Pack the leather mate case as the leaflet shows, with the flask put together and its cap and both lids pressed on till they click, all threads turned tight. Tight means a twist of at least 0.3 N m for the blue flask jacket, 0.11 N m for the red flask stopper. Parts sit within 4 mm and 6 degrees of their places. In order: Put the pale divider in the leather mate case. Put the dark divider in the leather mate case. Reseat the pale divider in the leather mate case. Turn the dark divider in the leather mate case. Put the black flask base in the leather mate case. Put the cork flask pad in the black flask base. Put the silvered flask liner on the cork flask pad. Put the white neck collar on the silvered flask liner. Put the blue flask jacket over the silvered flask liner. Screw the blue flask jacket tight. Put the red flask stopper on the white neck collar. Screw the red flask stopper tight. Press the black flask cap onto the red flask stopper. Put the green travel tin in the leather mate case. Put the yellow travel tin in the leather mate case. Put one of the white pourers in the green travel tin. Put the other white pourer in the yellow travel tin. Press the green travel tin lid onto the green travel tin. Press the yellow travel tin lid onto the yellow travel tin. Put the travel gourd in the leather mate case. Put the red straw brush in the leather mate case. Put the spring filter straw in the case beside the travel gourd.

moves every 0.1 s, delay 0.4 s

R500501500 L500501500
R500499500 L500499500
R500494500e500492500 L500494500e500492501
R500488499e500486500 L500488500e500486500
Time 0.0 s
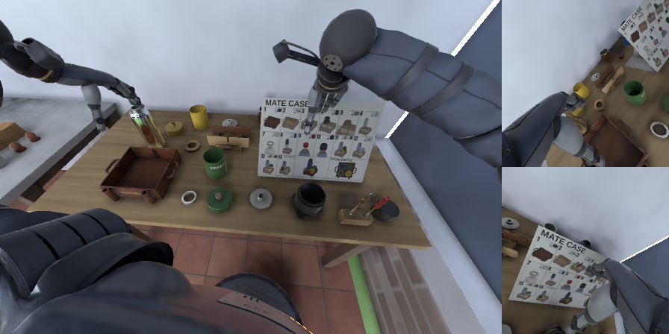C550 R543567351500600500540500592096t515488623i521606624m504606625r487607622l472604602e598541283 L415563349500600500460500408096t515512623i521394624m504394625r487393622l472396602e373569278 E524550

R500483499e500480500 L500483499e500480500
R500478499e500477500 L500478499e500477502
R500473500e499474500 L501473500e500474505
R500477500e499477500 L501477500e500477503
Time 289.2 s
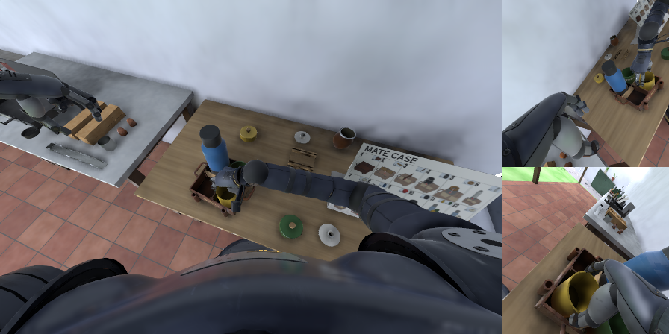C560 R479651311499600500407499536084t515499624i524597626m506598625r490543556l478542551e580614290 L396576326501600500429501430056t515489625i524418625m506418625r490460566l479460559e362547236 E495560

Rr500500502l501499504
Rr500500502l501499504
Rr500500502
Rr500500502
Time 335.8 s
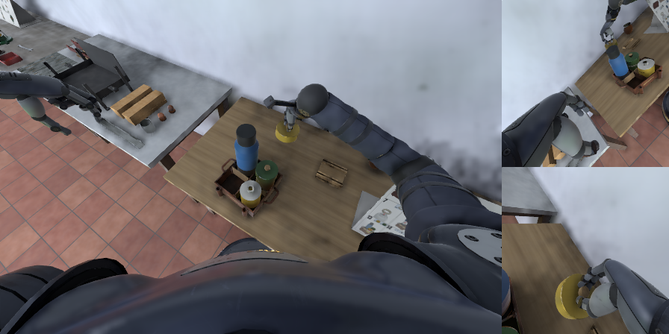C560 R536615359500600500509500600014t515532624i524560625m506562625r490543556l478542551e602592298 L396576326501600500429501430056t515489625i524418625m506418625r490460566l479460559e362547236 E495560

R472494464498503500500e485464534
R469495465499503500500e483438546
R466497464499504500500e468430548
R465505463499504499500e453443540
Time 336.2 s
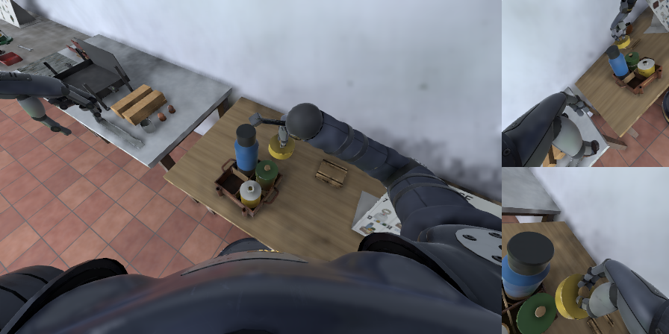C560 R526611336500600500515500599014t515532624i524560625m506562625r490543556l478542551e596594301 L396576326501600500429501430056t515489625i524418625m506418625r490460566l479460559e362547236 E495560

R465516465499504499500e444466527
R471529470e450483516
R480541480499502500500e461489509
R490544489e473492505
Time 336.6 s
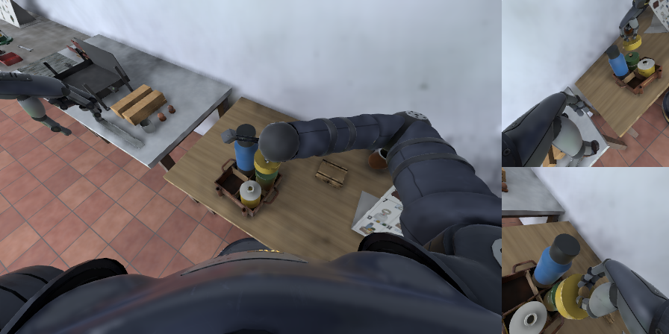C560 R513609322500600500520500598014t515532624i524560625m506562625r490543556l478542551e588575316 L396576326501600500429500430056t515489625i524418625m506418625r490460566l479460559e362547236 E495560

R496537495e484495503
R499524499t503517494e491496501
hold
R500502500
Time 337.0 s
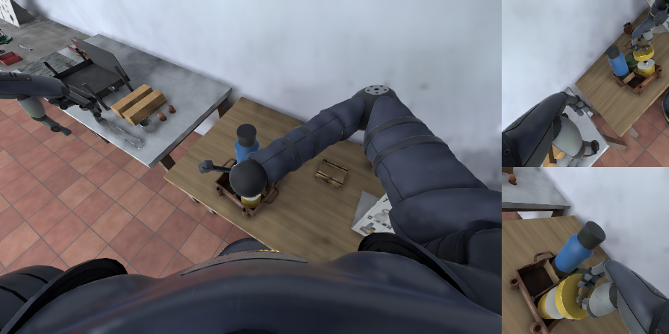C560 R502623311501600499523500597014t515532624i524560625m506562625r490543556l478542551e568565324 L396576326501600500429501430056t515489625i524418625m506418625r490460566l479460559e363547236 E495560

hold
hold
R497504501499500497500
R494508501498500493500
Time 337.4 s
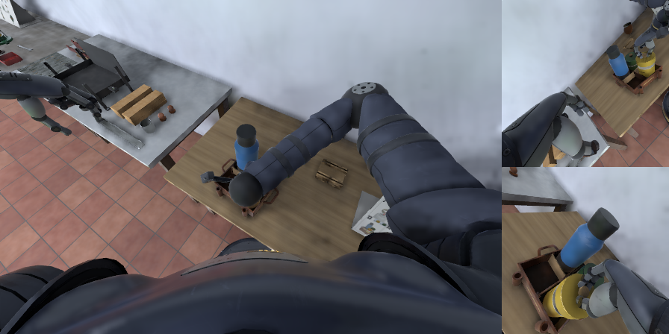C560 R502632311501600499523501597014t516532624i524560625m506562625r490543556l478542551e562564325 L396576326501600500429501430056t515489625i524418625m506418625r490460566l479460559e362547236 E495560

R492510501498500492500
R493509501498500493500
R497509501499500495500
R500508500
R503505499
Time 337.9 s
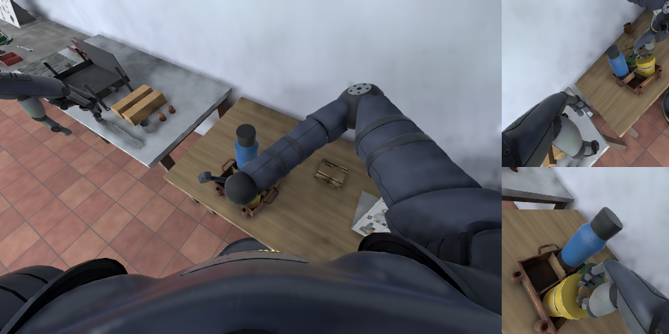C560 R500634311507600497523501597014t516532624i524560625m506562625r490543556l478542551e557565325 L396576326501600500429501430056t515489625i524418625m506418625r490460566l479460559e362547236 E495560

R504503499500500501500
R505503499501500504500
R505503499502500507500
R506504499502500507500
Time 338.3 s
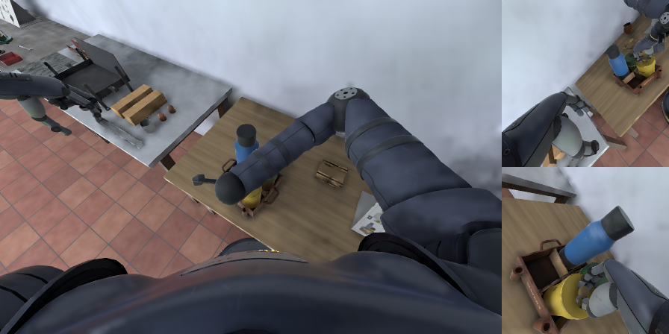C560 R499637311513599496523501597014t516532624i524560625m506562625r490543556l478542551e555566324 L396576326501600500429501430056t515489625i524418625m506418625r490460566l479460559e363547236 E495560

R505504499501500507500
R503505499501500505500
R500505499e500500500
Re497497501
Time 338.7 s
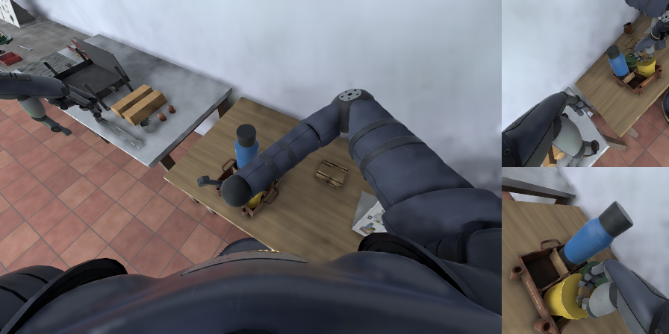C560 R501638311508600497523501597014t516532624i525560625m506562625r490543556l478542551e559567324 L396576326501600500429501430056t515489625i524418625m506418625r490460566l479460559e363547236 E495560

hold
hold
hold
R501507500
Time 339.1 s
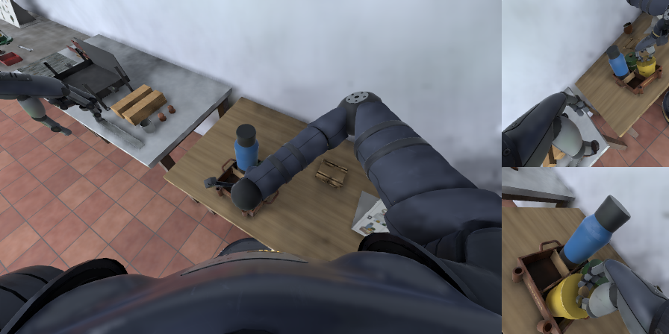C560 R501639310501600499523501597014t516532624i525560625m506562625r490543556l478542551e562568324 L396576326501600500429501430056t515489625i524418625m506418625r490460566l479460559e362547236 E495560

R500512500
R501516499
R501520500t501517495
R501520500
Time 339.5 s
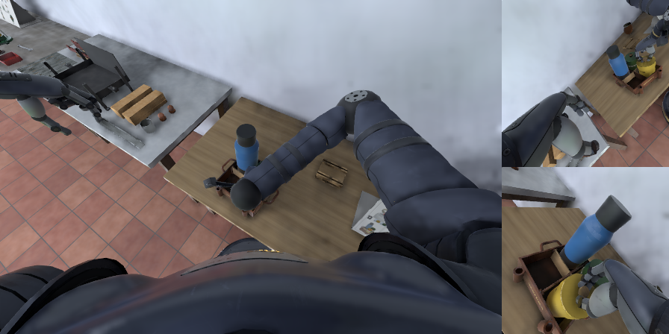C560 R501639310501600499523501597014t516532624i525560625m506562625r490543556l478542551e561568324 L396576326501600500429501430056t515489625i524418625m506418625r490460566l479460559e362547236 E495560

R501519500
R501514500
R501507500
R501500500
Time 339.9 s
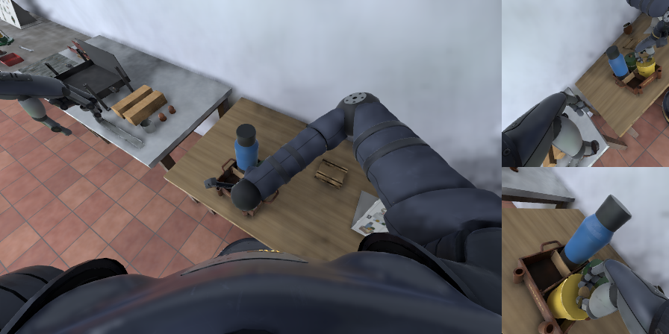C560 R501641312500600500523500597014t515531624i524559625m506561625r490543556l478542551e561569325 L396576327501600500429501430056t515489625i524418625m506418625r490460566l479460559e362547237 E495560

R501493500e500492502
R501487499e499489502
R500486499e500489502
R500492499
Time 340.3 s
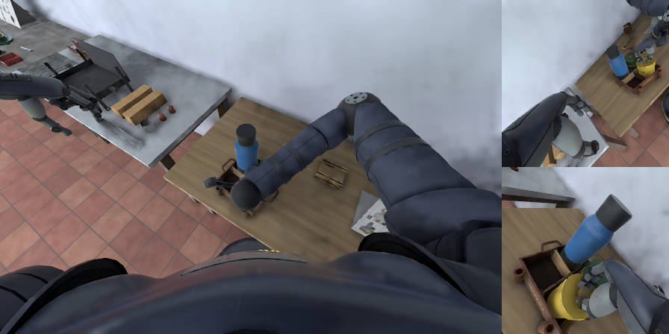C560 R501640311500600499523501597014t515531624i524559625m506561625r490543556l478542551e562569324 L396576326501600500429501430056t515489625i524418625m506418625r490460566l479460559e362547236 E495560

R500497500
hold
hold
R500508501
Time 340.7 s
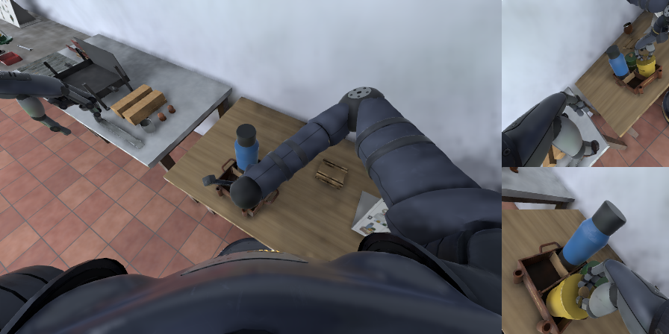C560 R501635311501600499523501597014t515532624i524560625m506561625r490543556l478542551e562565325 L396576326501600500429501430056t515489625i524418625m506418625r490460566l479460559e362547236 E495560

R500514501499500499500
R500514501
R500511500
R500507500
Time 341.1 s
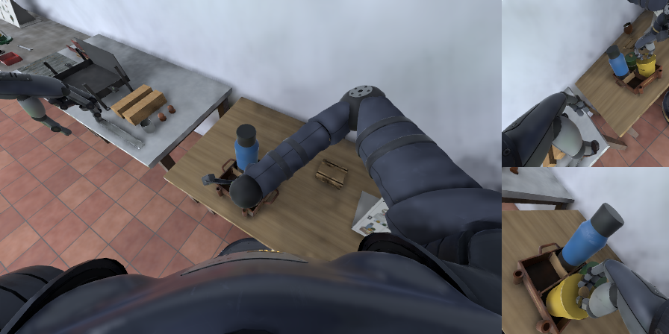C560 R501635310501600499523501597014t515532624i524560625m506561625r490543556l478542551e562565324 L396576326501600500429501430056t515489625i524418625m506418625r490460566l479460559e362547236 E495560

hold
hold
hold
Rt501513496i498493498m500494497
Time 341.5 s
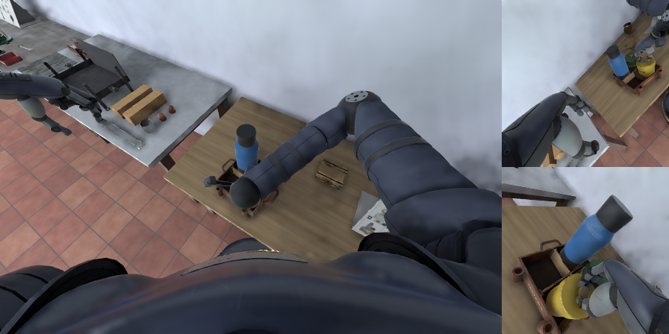C560 R501640311502600498523502597014t515532624i524560625m506561625r490543556l478542551e562568324 L396576326501600500429501430056t515489625i524418625m506418625r490460566l479460559e362547236 E495560

Rt500504499i499498499m500498499
Rt500499500i500501500m500501500
Rt500498500i500503500m500502500
Rt500497500i500504500m500503500
Rt500496500i500505500m500504500
Rt500490500i500512500m500509500r500498504l501498502
Rt500489500i500513501r500499503l500499502
Rt500490500i500512501m500507500r500498506l500498505
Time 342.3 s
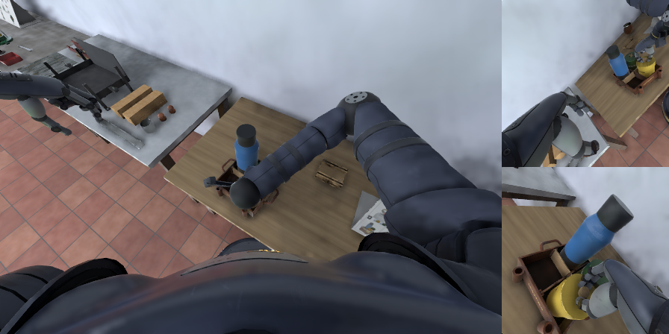C560 R501640311502600498523502597017t515530624i524561625m507563625r490543556l478542551e562568324 L396576326501600500429501430056t515489625i524418625m506418625r490460566l479460559e362547236 E495560

Rt500493500i500509501m500505500r500500504l500499504
R500502500i500508501m500501500r500500504
R501500500t500500501i500504501r500499504l501500504
R501499500t500507500i500499500m500498500l501500502
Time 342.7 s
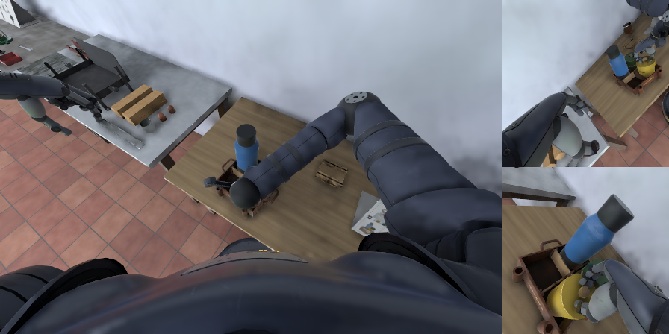C560 R501640311501600498523502597035t515521624i524570624m507571625r490542559l478541553e562568324 L396576326501600500429501430056t515489625i524418625m506418625r490460566l479460559e362547236 E495560

Rt501514498i500493499m500496499r500500499l501500499
R500500500t501518496i499490498m500493498r500500497
Rt501513497r500500497l501500497
Rt499491502i500503501m500503501r500500502l500500502
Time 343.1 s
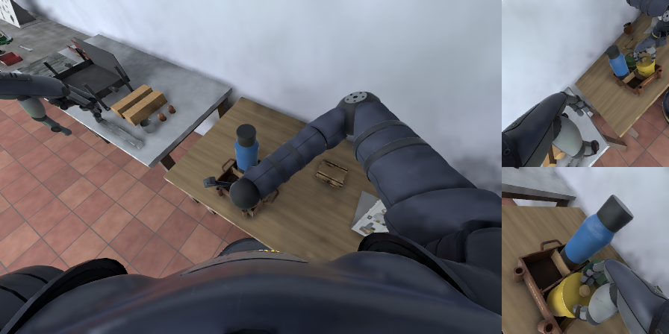C560 R501640311502600498523502597044t515516624i524576625m507574625r490541564l478539558e562568324 L396576326501600500429501430056t515489625i524418625m506418625r490460566l479460559e362547236 E495560

Rt499486503m500505502r500500502l500500502
R500502500t499486503r500500502
R500503500t500495501r500500502l500500501
R500504500t500495500i500506500m500505500r500500501
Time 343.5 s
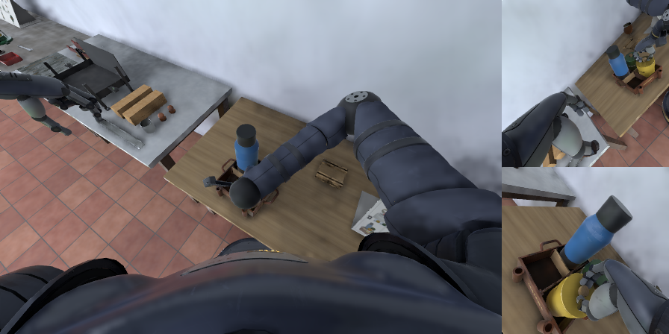C560 R501639311502600498523502597018t516534621i523567624m506567623r490540563l479539556e562568324 L396576326501600500429501430056t515489625i524418625m506418625r490460566l479460559e362547236 E495560

hold
Rm500504500
Ri501504500
hold
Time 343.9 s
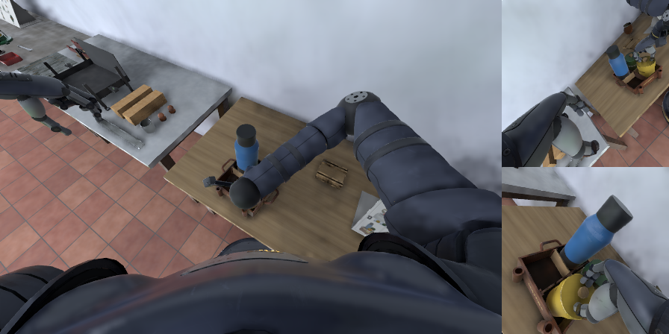C560 R501640311502600498523502597038t515519625i523572625m507572625r490540565l479539559e562568324 L396576326501600500429501430056t515489625i524418625m506418625r490460566l479460559e362547236 E495560

Ri501504501
hold
hold
hold
R501489500t501495500i500508500m500505500e500490502
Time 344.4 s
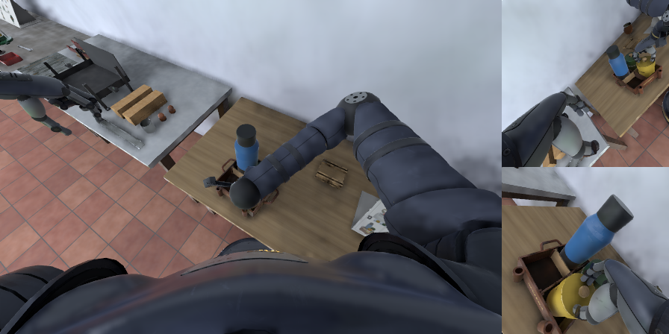C560 R501640311502600498523502597046t515516625i524577625m507577625r490540566l479539559e562568324 L396576326501600500429501430056t515489625i524418625m506418625r490460566l479460559e362547236 E495560

R503476501500501500500t501485499i500518499m500513500e504482504
R516475505500505500500t500480499i499519499m500520500
R532482509500510500500t500485500i500512500
R545493513500513500500i500504500
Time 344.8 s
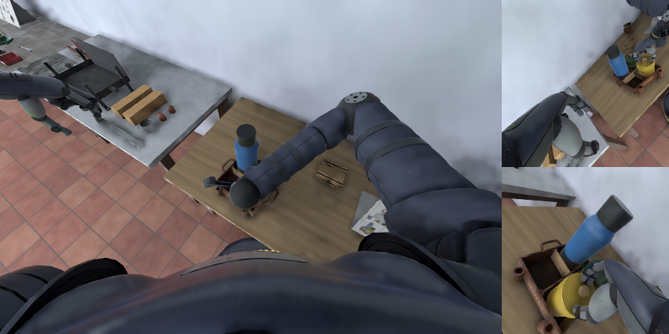C560 R501639311502600498523502597047t515516625i524579626m507577625r490540566l479539559e562568324 L396576326501600500429501430056t515489625i524418625m506418625r490460566l479460559e362547236 E495560

R551501515500515500500t500498500e548491490
R553506515500515500500e549491486
R552507515500515499500e548494482
R552506515500516499500e546493479
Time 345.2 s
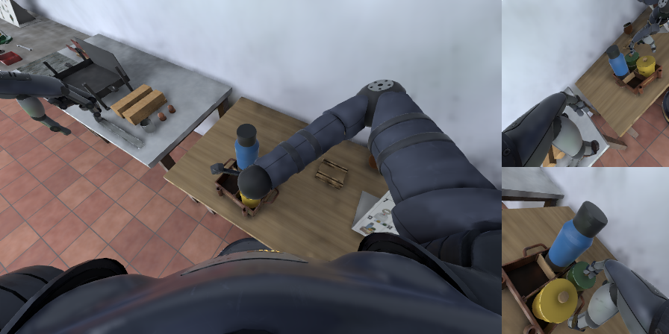C560 R511629314501600498533501594087t515496624i524599625m507597625r490540566l479539559e570562324 L396576326501600500429501430056t515489625i524418625m506418625r490460566l479460559e363547236 E495560

R552506515501516500500e544492476
R552507515501516500500
R552507515500516499500
R552506515500515499500
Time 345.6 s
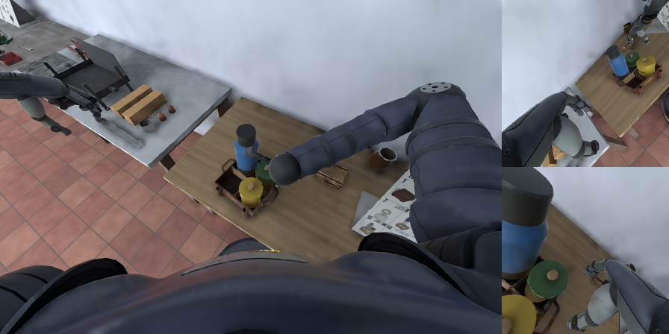C560 R537632321501600498557501582088t515495624i524598625m507598625r490540566l479539559e596558316 L396576326501600500429501430056t515489625i524418625m506418625r490460566l479460559e362547236 E495560

R552506515501515500500e532491470
R552506515501516500500
R551506516500516500500
R551507515500515499500
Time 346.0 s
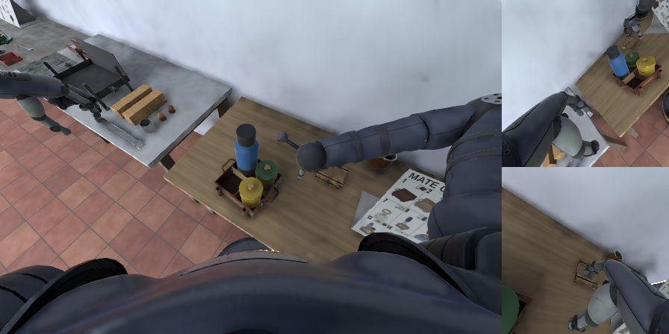C560 R557634327501600498573501568088t515495624i524598625m507598625r490540566l479539559e610557306 L396576326501600500429501430056t515489625i524418625m506418625r490460566l479460559e362547236 E495560

R552507515501515499500
R552507515501516500500e512497481
R552506516500516500500e509494486
R552506516501515499500
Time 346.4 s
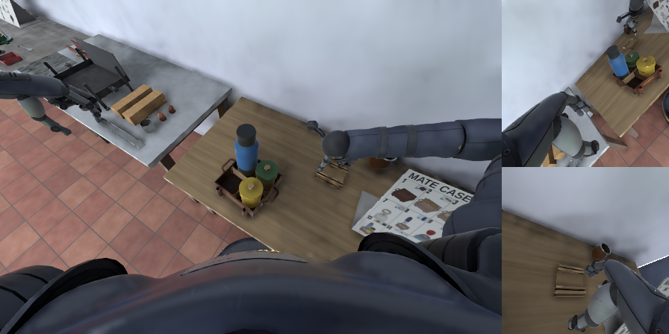C560 R580636334500600498587501549088t515495624i524598625m507598625r490540566l479539559e623554293 L396576326501600500429501430056t515489625i524418625m506418625r490460566l479460559e362547236 E495560

R552506515501515499500
R552506515500516500500
R552506515500516500500
R551506516501516499500e498501503
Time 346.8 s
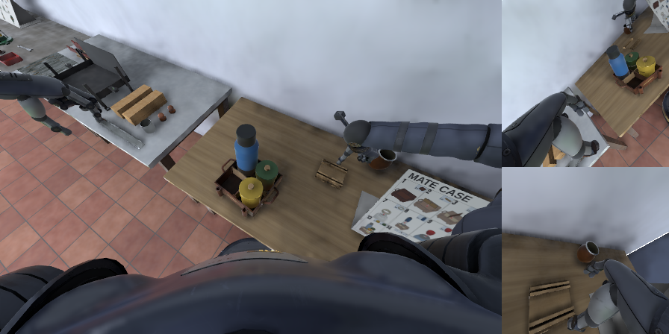C560 R603639341500600499596500527088t515495624i524598625m507598625r490540566l479539559e628553285 L396576326501600500429501430056t515489625i524418625m506418625r490460566l479460559e362546236 E495560

R551506516501515499500e495500509
R551506515500515500500
R549506515500515500500
R541505512501512499500
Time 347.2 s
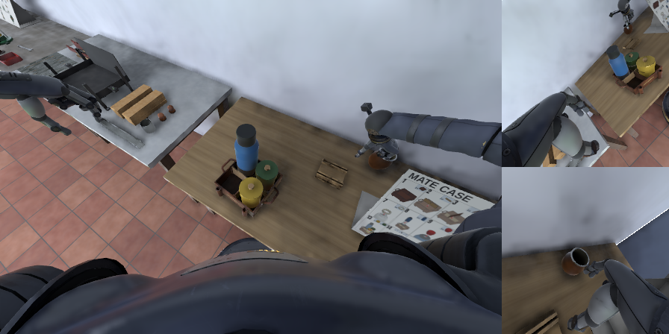C560 R629642348500600499600500500088t515495624i524598625m507598625r490540566l479539559e629555283 L396576326501600500429501430056t515489625i524418625m506418625r490460566l479460559e362547236 E495560

R530503509501508499500
R516502504501505499500
hold
hold
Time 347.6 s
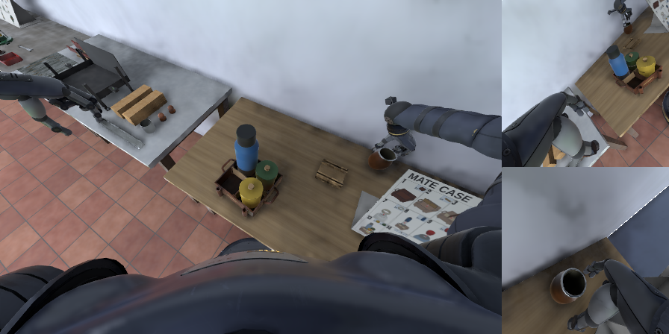C560 R649644354499600499598501479088t515495624i524598625m507598625r490540566l479539559e626557289 L396576326501600500429501430056t515489625i524418625m506418625r490460566l479460559e362547236 E495560

hold
R500508501
R500516501499499500500
R499520500
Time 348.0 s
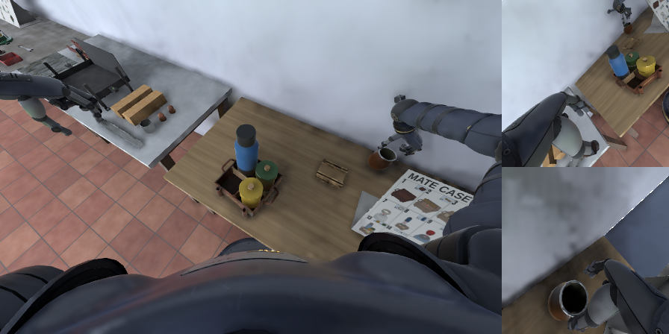C560 R654644356500600500597500475088t515495624i524598625m507598625r490540566l479539559e624559290 L396576326501600500429501430056t515489625i524418625m506418625r490460566l479460559e362547236 E495560

R500520500
R500517500
R500513500
Re498499503
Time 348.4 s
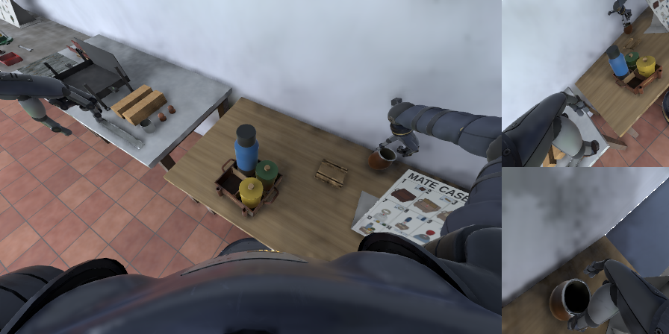C560 R654648356500600499597500476088t515495624i524598625m507598625r490540566l479539559e623560292 L396576326501600500429501430056t515489625i524418625m506418625r490460566l479460559e362547236 E495560

R500503499
hold
Rt500506500i500495500m500495500
Ri500494500
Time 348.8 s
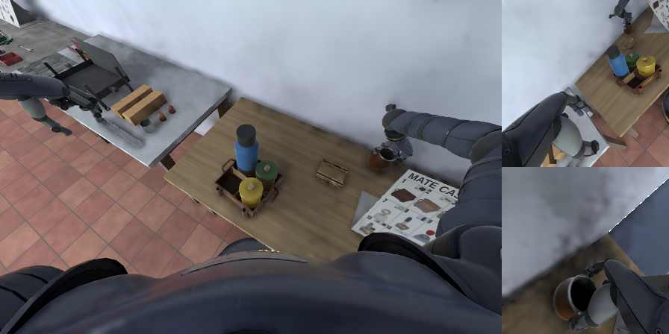C560 R653655356500600499597500476088t515495624i524598625m507598625r490540566l479539559e621564294 L396576326501600500429501430056t515489625i524418625m506418625r490460566l479460559e362547236 E495560

Rt500506500i500494500m500495500
Rt500506500i500494500m500495500
Rt500506500i500494500m500495500
Rt500506500i500494500m500495500
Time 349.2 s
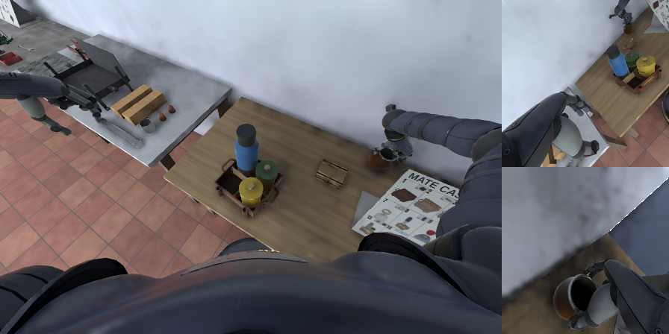C560 R653655356500600499597500476082t515499624i524595625m507596625r490540566l479539559e621563294 L396576326501600500429501430056t515489625i524418625m506418625r490460566l479460559e362547236 E495560

Rt500505500i500494500m500495500
Rt500505500i500494500m500495500
Rt499500500i500495500m500495500
Ri499500500m500495500
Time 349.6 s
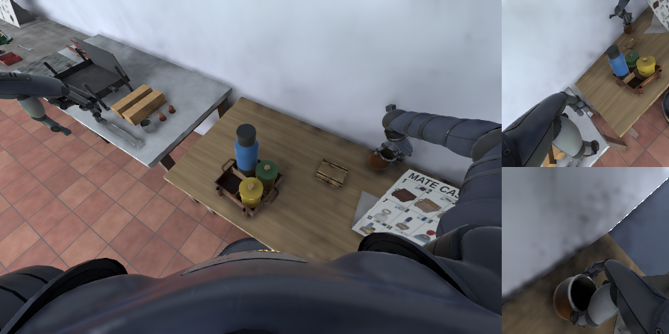C560 R653655355500600499597500476067t515506624i524587625m507589625r490540566l479539559e621563294 L396576326501600500429501430056t515489625i524418625m506418625r490460566l479460559e362547236 E495560

Rt500505500i500499500m500499500
Rt501514500i500496500m500498500r500500498l500500499
Rt502520499i500492500m500495499r500500497l501500497
Rt501519498i499491499m500492498r500500497
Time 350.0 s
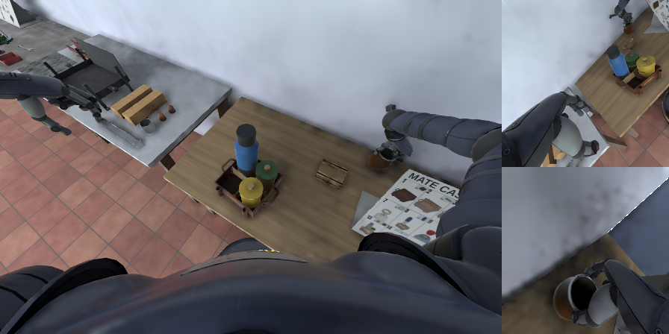C560 R653655355500600499597500476061t515507624i524582625m506584625r490540566l479539559e621563294 L396576326501600500429501430056t515489625i524418625m506418625r490460566l479460559e362547236 E495560

Rt501518498i499489499m500491498r500500497l501501497
Rr500500497
Rr500500497l500500498
Rr500500497l500500498
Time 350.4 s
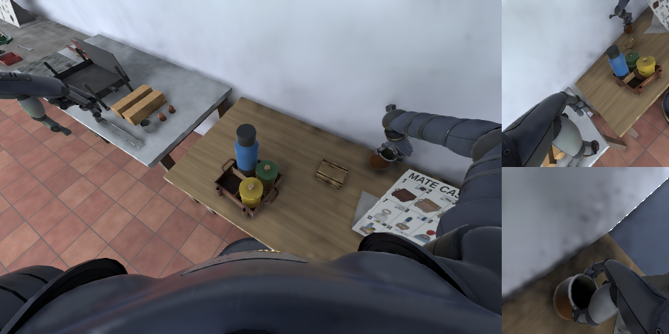C560 R653654356500600499597500476058t515510624i524583625m506584625r490540564l479539557e621563294 L396576326501600500429501430056t515489625i524418625m506418625r490460566l479460559e362547236 E495560

hold
R500499500t502518498r500501498l500501498
R495490500
R488479501500498500500
R474474501501496500500r499501499l500501499
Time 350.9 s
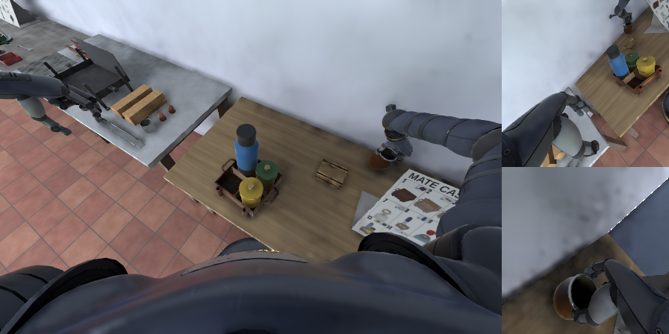C560 R653654356500600499597500476058t515510624i524582625m506584625r490540560l479540554e621563294 L396576326501600500429501430056t515489625i524418625m506418625r490460566l479460559e362547236 E495560

R460473500500495500500
R453475500500494500500
R452477501500494500500r500501499e502485498
R452479500500494501500
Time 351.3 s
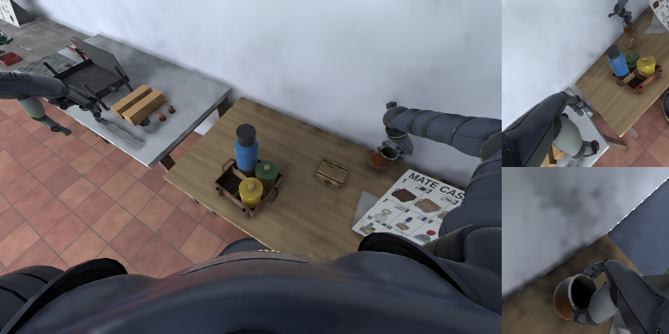C560 R651650355500600499597500477058t515510624i524582625m506584625r491541558l479541552e622560292 L396576326501600500429500430056t515489625i524418625m506418625r490460566l479460559e362547236 E495560

R452479500499494501500
R452478500499494500500
R452478501500493500500e493491511
R452479500500493501500e492491512
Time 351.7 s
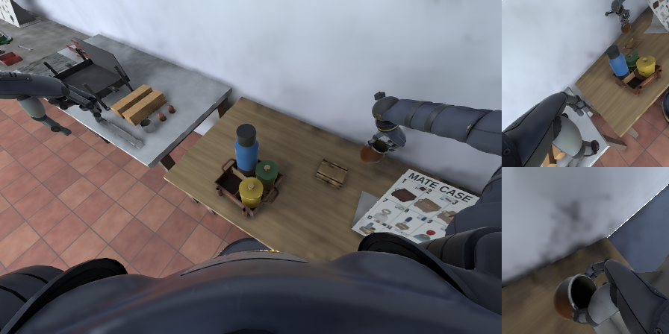C560 R632639356501600500599499485058t515510624i524582625m506584625r490542557l478542551e625555290 L396576326501600500429501430056t515489625i524418625m506418625r490460566l479460559e362547236 E495560

R452478500500494501500e489490513
R452478500500494500500
R452478500499494500500
R452478500499493500500
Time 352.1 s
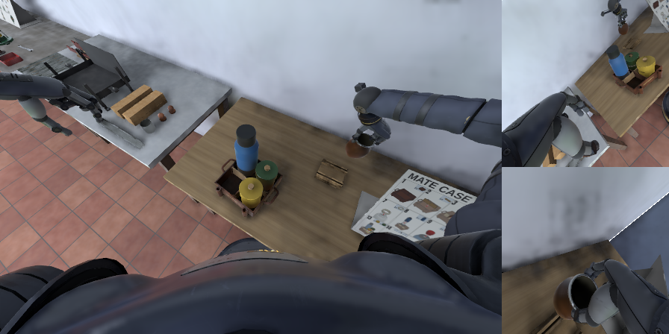C560 R611629356501600500600499495058t515510624i524582625m506584625r490542556l478542551e623551293 L396576326501600500429500430056t515489625i524418625m506418625r490460566l479460559e362547236 E495560

R452479500500493500500
R452479500500494501500e477488520
R452478500499494501500e474480520
R453478501500494500500e468470520
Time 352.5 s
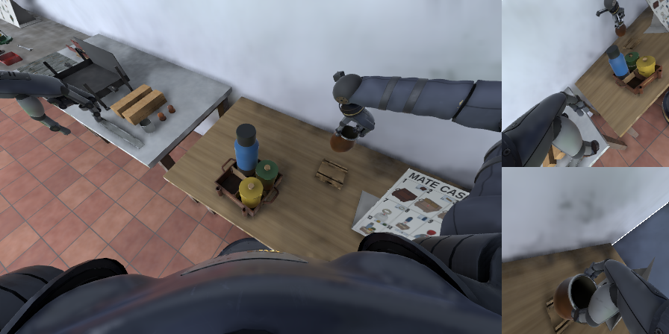C560 R587617356501600500600500506058t515510624i524582625m506584625r490542556l478542551e615546302 L396576326501600500429501430056t515489625i524418625m506418625r490460566l479460559e362546236 E495560

R455480500500494500500e468470517
R464483500500495500500e472475512
R474488500500496500500e479479507
R487494500e489488503
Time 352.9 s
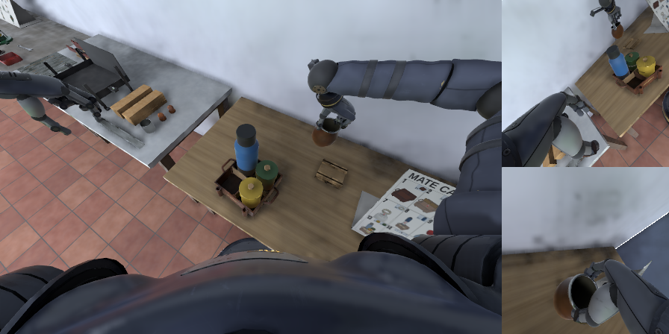C560 R568609356500600500599500515058t515510624i524582625m506584625r490542556l478542551e607542309 L396576326501600500429501430056t515489625i524418625m506418625r490460566l479460559e362547236 E495560

Re496496501
hold
hold
B500500499
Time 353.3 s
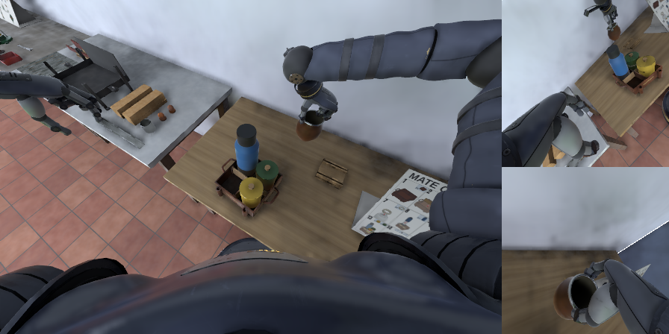C560 R552601356501600500597499522058t515510624i524582625m506584625r490542556l478542551e595531315 L396576326501600500429501430056t515489625i524418625m506418625r490460566l479460559e363547236 E495560

B500500491
B500500476
Rt502518498i498489499r500501499 B500500459
R503502500 L503500501 B500500446
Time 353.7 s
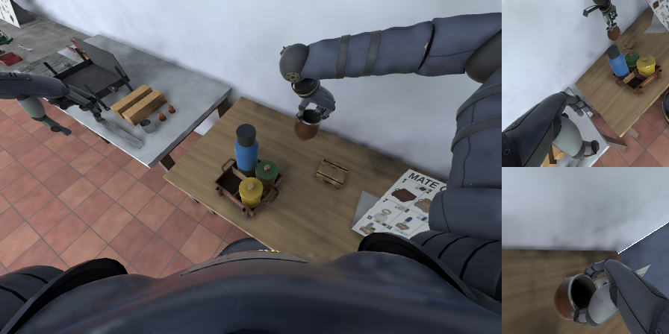C560 R551600356501600500597499523058t515510624i524582625m506584625r490542556l478542551e594530315 L396576326501600500429501430056t515489625i524418625m506418625r490460566l479460559e362547236 E495560

L504500502 B500500438
R502501499 B500500434
B500500434
B500500438
